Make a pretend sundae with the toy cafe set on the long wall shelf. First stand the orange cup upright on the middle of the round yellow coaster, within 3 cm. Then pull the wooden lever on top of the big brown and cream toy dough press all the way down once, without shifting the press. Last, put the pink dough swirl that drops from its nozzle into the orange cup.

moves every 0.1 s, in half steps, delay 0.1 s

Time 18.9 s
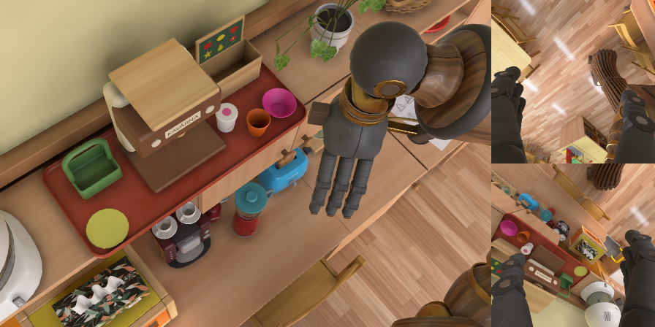C564 R543659329500600500489500401126t500425645i523574647m500574647r477574647e623631320 L511649093500600500511500599126t500576645i523426647m500426647r477426647e586630103

hold
Ri500503499r500503499
Ri500511495r500511495
Ri500517491r500517491
Ri500521487r500521487
Ri500516489r500516489
Ri500511492r500511492
Ri500507495r500507495
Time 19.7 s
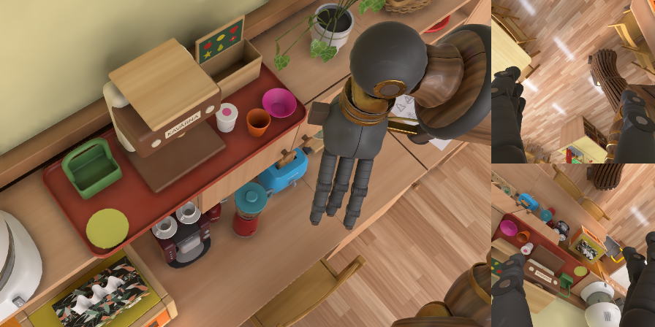C564 R543659329500600500489500401126t500424645i523596634m500574647r477596634e623631320 L511649093500600500511500599126t500576645i523426647m500426647r477426647e586630103

hold
Ri500502498r500502498
R500502500 L500502500
R500506500i500501499r500501499e500508500 L500506500e500508500
R500514500i500502498r500502498e500516500 L500514500e500516500
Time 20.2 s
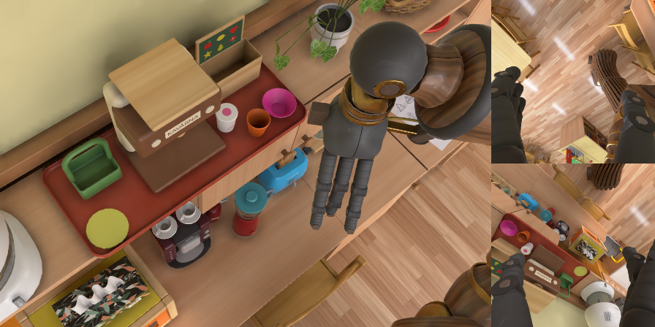C564 R543659329500600500489500401126t500424645i523599632m500574647r477599632e623632320 L511649093500600500511500599126t500576645i523426647m500426647r477426647e586631103

R500522500e500524500 L500522500e500524500
R500528500i500504496r500504496e500530500 L500528500e500530500
R500536500i500504496r500504496e500536500 L502536501e500536500
R503542500e502542501 L503542500e501542498
R503548500e502546504 L501548498e503546497
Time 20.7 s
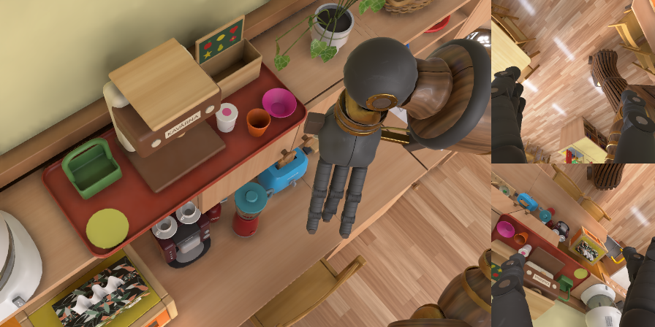C564 R543667329500600500489500401126t500424645i523599632m500574647r477599632e623641320 L511657093500600500511500599126t500576645i523426647m500426647r477426647e586640103

R500550500e502546504 L500550500e502546494
R500544500e500542503 L500544500e501542498
R500540500e502540501 L500540500e501540498
R500536500e500538500 L500538500e500538500
R502538501e500538500 L500538500e500538500
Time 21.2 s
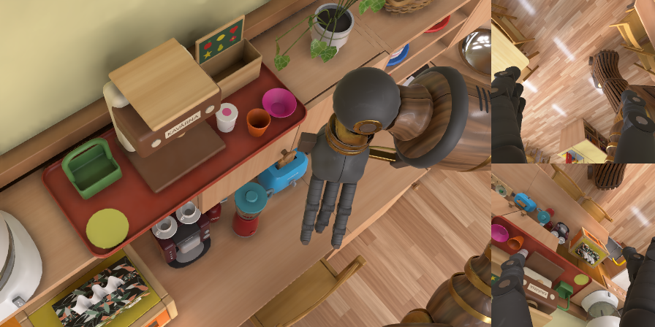C564 R543680329500600500489500401126t500424645i523599632m500574647r477599632e623653321 L511670093500600500511500599126t500576645i523426647m500426647r477426647e587651102

R503536500e500538500 L501536498e499538502
R501538498e500540500 L503538500e500540500
R500538500e498540499 L502538501e499540502
R500542500e500542500 L500540500e500542500
R500540500e500540500 L500540500e499540502
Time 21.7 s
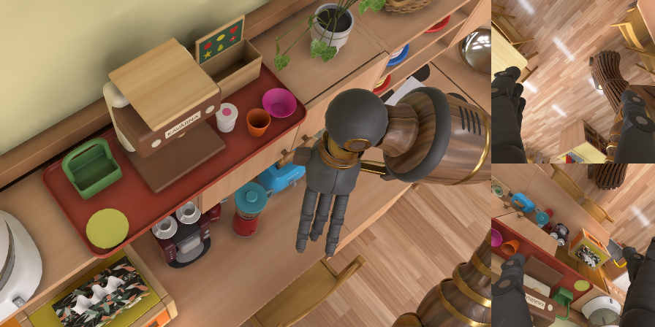C564 R543691329500600500489500401126t500424645i523599632m500574647r477599632e623664321 L511680093500600500511500599126t500576645i523426647m500426647r477426647e587662102

R500542500e500542500 L500542500e501542498
R500540500e500540500 L500540500e500540500
R502538501e500540500 L500538500e500540500
R502536501e500538500 L500538500e499538502
R500538500e500538500 L500538500e500540500
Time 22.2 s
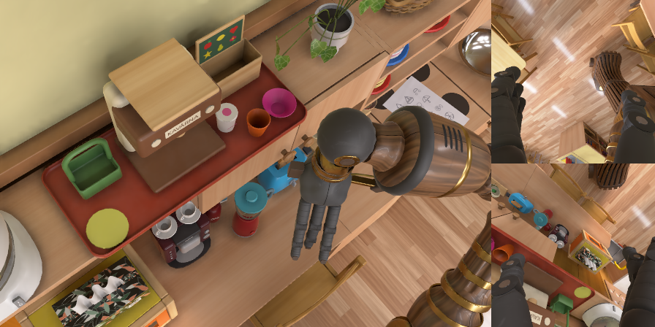C564 R543702329500600500489500401126t500424645i523599632m500574647r477599632e623675321 L511692093500600500511500599126t500576645i523426647m500426647r477426647e587674102

R501538498e500538497 L500536500e500538500
R501538498e500538497 L501536498e500540500
R500540500e500540500 L503540500e500540500
R500538500e500540500 L502540501e500540500
R500540500e500540500 L500540500e500540500
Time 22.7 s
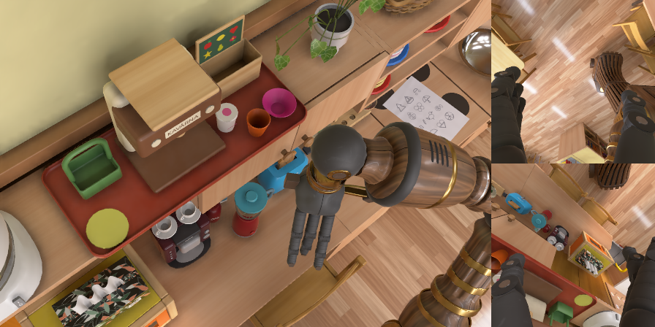C564 R543713329500600500489500401126t500424645i523599632m500574647r477599632e623686321 L511703093500600500511500599126t500576645i523426647m500426647r477426647e587685102

R500538500e500540500 L500538500e499540502
R502538501e500540500 L500538500e500540500
R502538501e500540500 L500540500e500540500
R500540500e500540500 L500540500e500540500
R500540500e500540500 L500540500e500540500
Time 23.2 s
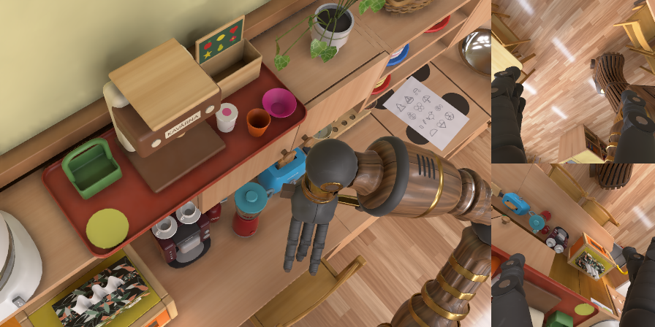C564 R543724329500600500489500401126t500424645i523599632m500574647r477599632e623697321 L511714093500600500511500599126t500576645i523426647m500426647r477426647e587696102

R501540498e500540500 L500540500e500540500
R501540498e500540500 L503540500e500540500
R500540500e500540500 L503538500e500540500
R500540500e500540500 L500538500e500540500
R500538500e500540500 L500538500e500540500
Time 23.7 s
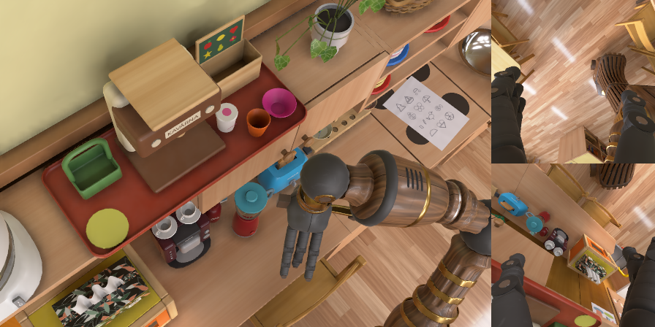C564 R543735329500600500489500401126t500424645i523599632m500574647r477599632e623708321 L511725093500600500511500599126t500576645i523426647m500426647r477426647e587707102

R500534500e500538497 L500536500e499538502
R502528501e498536493 L500530500e496536505
R502522501e498528493 L500522500e496528507
R500514500e498518496 L502514501e497518503
R500508500 L502506501
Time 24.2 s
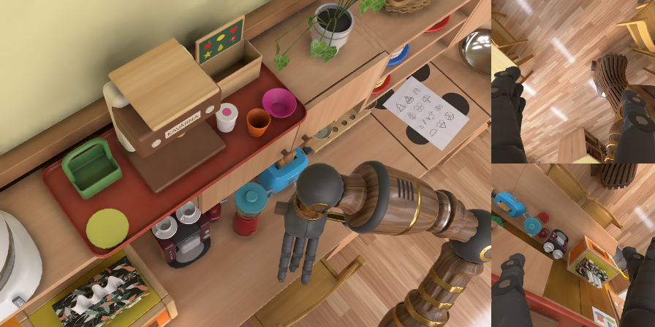C564 R543743329500600500489500401126t500424645i523599632m500574647r477599632e623716320 L511733093500600500511500599126t500576645i523426647m500426647r477426647e586715103

hold
hold
hold
R502498520498496506500t500506500i500503497m500494500r500503497
R503496544496494515500t500512500m500488500
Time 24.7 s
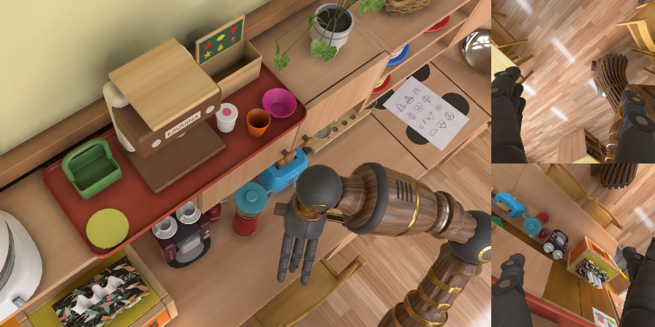C564 R543744329500600500490500401126t500425645i523599632m500573647r477599632e623717322 L511733093500600500511500599126t500576645i523426647m500426647r477426647e586715103

R506492569494490523500t500511500m500489500
R507488586493488528500t500510499m500490499
R504486593493486531500t500507499m500489499
R501484594495486532500t500506500m500489500
R501482591496486530500t500506500m500488500
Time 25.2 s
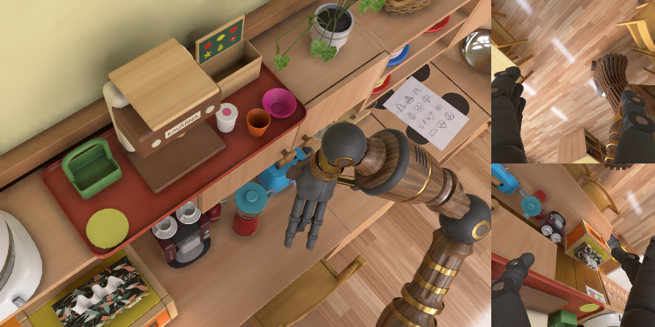C564 R544740350475597492502492400097t500440645i523599633m500555646r477599633e627734338 L511733093500600500511500599126t500576645i523426647m500426647r477426647e586715103

R501480591496486530500t500507500m500494500
R502480592496486533500t500508500m500495500
R502482592496488533500t500509500m500496500
R502484589498488532500t500509500
R500484585499488533500t500502500i500503497m500492500r500503497
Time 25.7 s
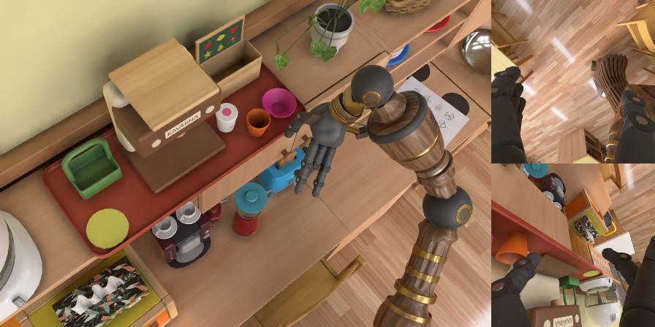C564 R544735376449584482518490402078t500449645i523599633m500545647r477599633e623743346 L511733093500600500511500599126t500576645i523426647m500426647r477426647e586715103

R501486581499490533500t500514500i500501499m500473496r500501499
R504488578499490533500t500502500i500504496m500501500r500504496
R503490575499492533500t500502499
R504494568500492531500i500507494m500514501r500507494
R504496552501494524500
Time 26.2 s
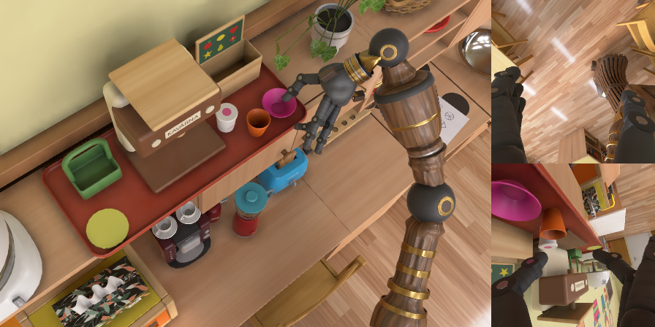C564 R544731397428564475530496405067t500455645i523598633m500540647r477598633e614744349 L511733093500600500511500599126t500576645i523426647m500426647r477426647e586715103

R502496535500498518500i500504496r500504496
R500496516i500501499r500501499
R502498504500500503500
Ri500503498r500503498
hold
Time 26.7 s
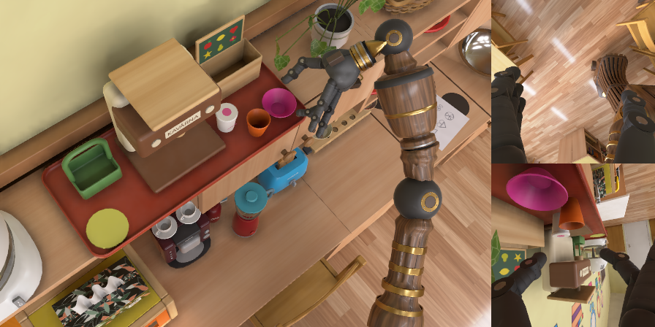C564 R545731404421556473532500405071t500455645i523601631m500543646r477601631e611744350 L511733093500600500511500599126t500576645i523426647m500426647r477426647e586715103

R497502500i500501499r500501499
R485516496
R469534490
R455552486
R446562484
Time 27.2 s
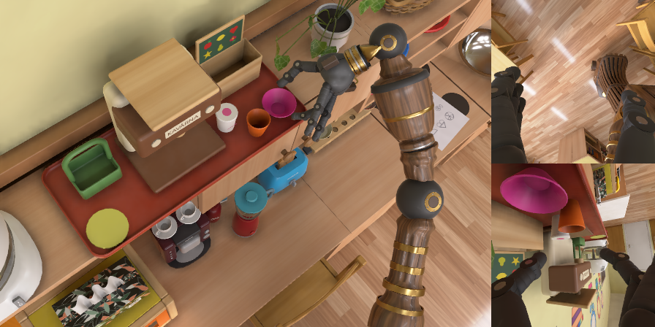C564 R540736402421556473532500405071t500455645i523603629m500543646r477603629e615753353 L511734093500600500511500599126t500576645i523426647m500426647r477426647e586715103

R449556484500498500500
R459544484t500503500m500497500
R470532486t500504500i500499501m500494500r500499501
R479522491t500503500i500500499m500497500r500500499
R490512497t500504500i500499500m500495500r500499500
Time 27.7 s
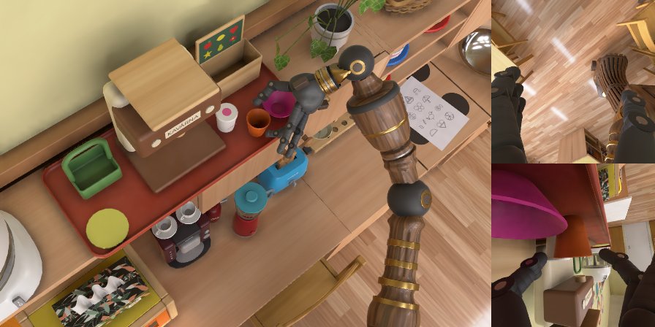C564 R528749398422556473533500406065t500457645i523602630m500540646r477602630e614768358 L511733093500600500511500599126t500576645i523426647m500426647r477426647e586715103

Rt500501500i500501499m500501500r500501499
Rm500501500
Rt500504500m500496500
Rt500512500m500488500
hold
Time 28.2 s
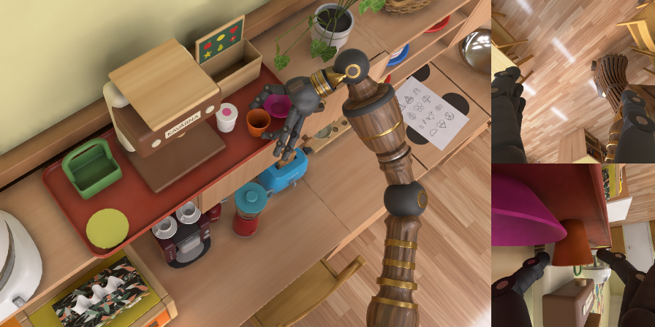C564 R527750398422556473533500406055t500462645i523603629m500535646r477603629e614768359 L511733093500600500511500599126t500576645i523426647m500426647r477426647e586715103

Rt500502500i500499501m500497500r500499501
Rt500504499i500496504m500493498r500496504
Rt500507499i500494505m500487497r500494505
Ri500494505r500494505
Rt500510498i500494505m500487497r500494505
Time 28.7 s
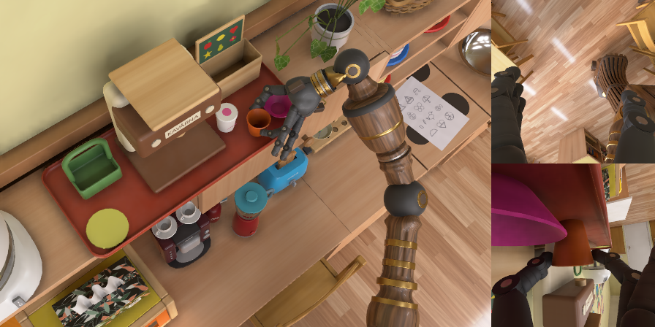C564 R527750398422556473533500406047t500465645i523598633m500530646r477598633e614768359 L511733093500600500511500599126t500576645i523426647m500426647r477426647e586715103

Ri500494505r500494505
Rt500510498i500493505r500493505
Rm500487498
R501496498
R503484500i500496503r500496503
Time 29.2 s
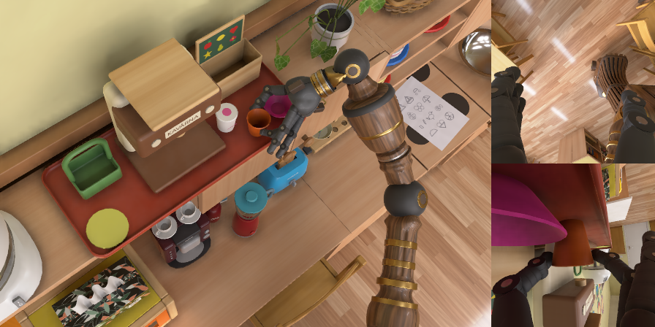C564 R527749398422556473533500406047t500466645i523590639m500531646r477590639e614768359 L511733093500600500511500599126t500576645i523426647m500426647r477426647e586715103

R501468498i500495503r500495503
R495452475502504501500
R488450449500504503500i500499500r500499500
R479470434499506504500i500499500r500499500
R470494429498506506500i500498501r500498501
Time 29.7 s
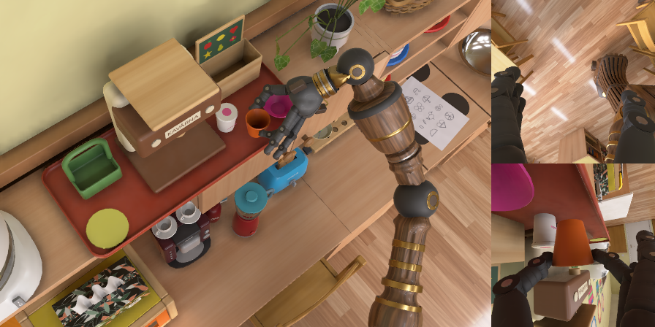C564 R525740389420555475530500405047t500466645i523585642m500530646r477585642e618763356 L511734093500600500511500599126t500576645i523426647m500426647r477426647e586715103

R459504427498506506500i500496502r500496502
R447506423498506506500
R443502425499506504500e411584520
R448498437499504504500i500497501r500497501e409558511
R457498452e421540502
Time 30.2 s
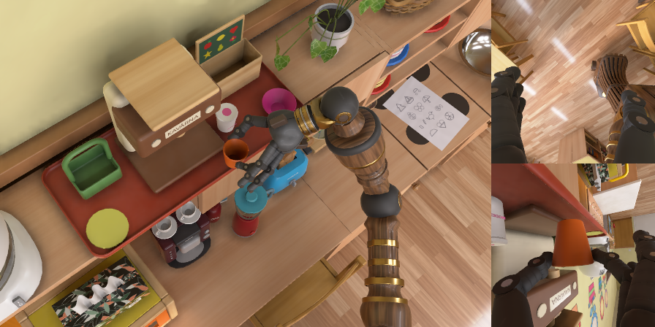C564 R511740370416551480524501403047t500466645i523581644m500530646r477581644e600784362 L511734093500600500511500599126t500576645i523426647m500426647r477426647e586715103

R459498456500500503500e427530497
R445500453499502502500i500498501r500498501e410528491
R432500447499504502500e386530482
R420498443
R419498444500502500500
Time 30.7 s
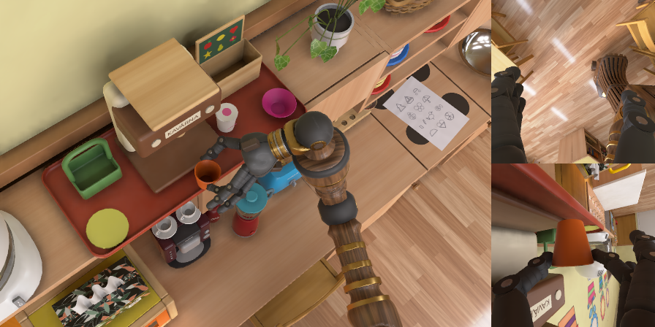C564 R495740356415549481522501402047t500466645i523578645m500530646r477578645e572792358 L511734093500600500511500599126t500576645i523426647m500426647r477426647e586715103

R418498449498502499500
R420500453498504499500
R419502454
R415502456501504498500
R413502458501504496500
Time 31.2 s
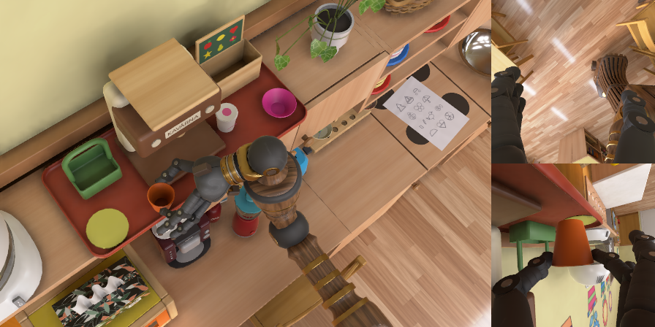C564 R472741343415550483520500402047t500466645i523577645m500530646r477577645e543793343 L511733093500600500511500599126t500576645i523426647m500426647r477426647e586715103

R414500460501504496500
R416498467501504496500
R423496474502504494500
R440500482504504495500
R458506489503504497500
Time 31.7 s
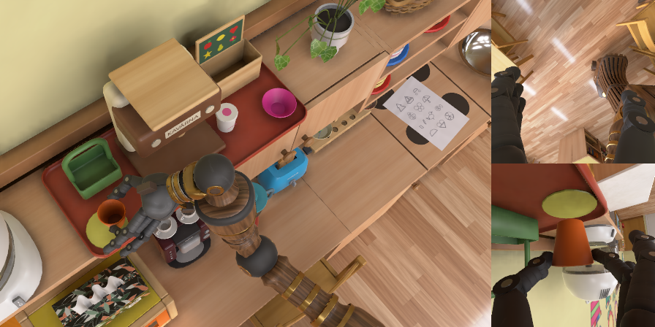C564 R450741335418555486517500401047t500466645i523577645m500530646r477577645e526787326 L511734093500600500511500599126t500576645i523426647m500426647r477426647e586715103

R480506496
hold
hold
hold
hold
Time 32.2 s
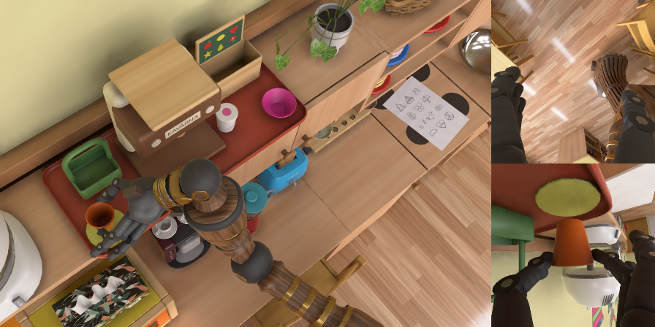C564 R447741334418556487515500401047t500466645i523577645m500530646r477577645e525787324 L511733093500600500511500599126t500576645i523426647m500426647r477426647e586715103

hold
R500520500
R500538503
R500536503
R502524501t500507499m500490498
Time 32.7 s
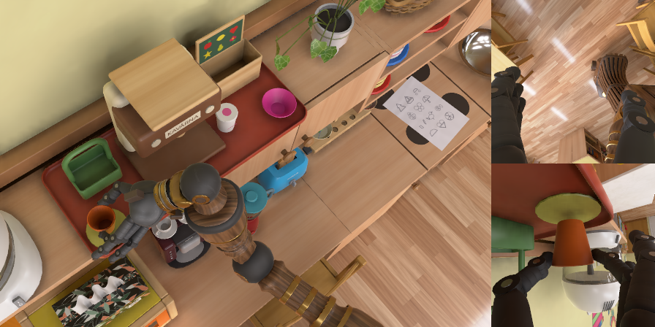C564 R447747335418556487515500401047t500466645i523577645m500530646r477577645e526793326 L511733093500600500511500599126t500576645i523426647m500426647r477426647e586715103

R501512498t500502500m500497500
Rt500499500m500501500
Rt500498500m500502500
Rt500497500m500503500
Rt500496500m500504500
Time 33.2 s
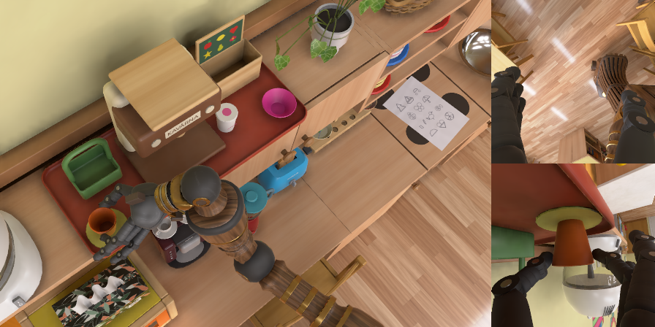C564 R447749334418556487515500401051t500464645i523577645m500533647r477577645e527795327 L511734093500600500511500599126t500576645i523426647m500426647r477426647e586715103

Rt500494500i500512494m500506500r500512494
Rt500496500i500514492r500514492
Ri500514492r500514492
Ri500513491r500513491
Ri500512491m500501500r500512491
